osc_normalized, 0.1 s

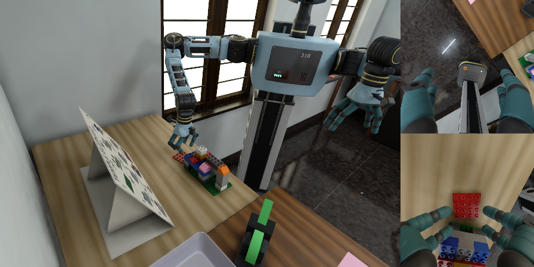R 346 -395 50, 0 0 -100, -90 44 0, 47, tips 19 -32 115, 19 32 115, -19 32 116, -19 -31 115. L 431 150 312, -1 0 -100, 19 -98 0, 112, tips 19 66 131, 19 -66 131, -19 -66 131, -19 66 131. Base. Camera 1117 -221 624, -84 -12 -53, -18 98 8

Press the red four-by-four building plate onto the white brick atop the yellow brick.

[0.002, 0.003, -0.003, 0.000, 0.000, 0.000, 0.15, 0.000, 0.000, 0.000, 0.000, 0.000, 0.000, 0.000, 0.000, 0.000, 0.000, 0.000, 0.000, 0.000, 0.000, 0.000, 0.000, 0.000, 0.000, -1.00, 0.000, 0.000, 0.000, 0.000, 0.000, 0.000, 0.000, 0.000, 0.000, 0.000, 0.000, 0.000, 0.000, 0.000, 0.000]
